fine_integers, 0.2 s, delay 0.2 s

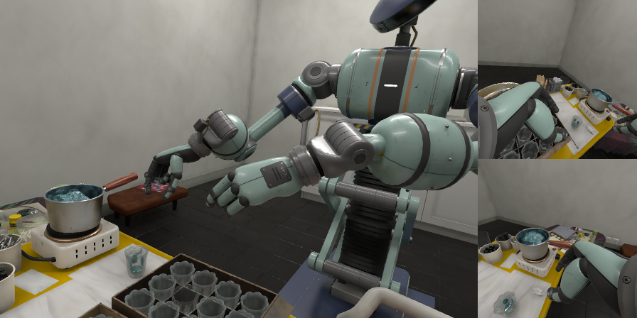R 604 -399 641, 47 5 -88, 9 -100 -1, 22, tips 15 21 124, 15 73 125, 6 44 74, -10 40 66. L 676 -158 708, -20 -72 -67, -96 26 0, 23, tips 15 -20 124, 15 -73 125, 6 -44 74, -10 -40 66. Camera 1086 119 896, -83 -51 -22, -54 84 8
60446,-39865,64149,-30166,-1301,-7615,2239,1500,2089,12393,1550,7293,12484,608,4361,7396,-1006,4025,6608,67555,-15820,70816,14536,-19044,6454,2274,1518,-2040,12428,1482,-7275,12534,638,-4353,7439,-1009,-4039,6609

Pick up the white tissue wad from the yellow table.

61236,-40049,61761,-30157,-1306,-7729,2261,1509,2060,12397,1543,7309,12486,601,4370,7346,-1005,4025,6618,67580,-15804,70814,14541,-19045,6455,2303,1534,-2034,12426,1459,-7289,12533,604,-4360,7484,-1005,-3983,6547
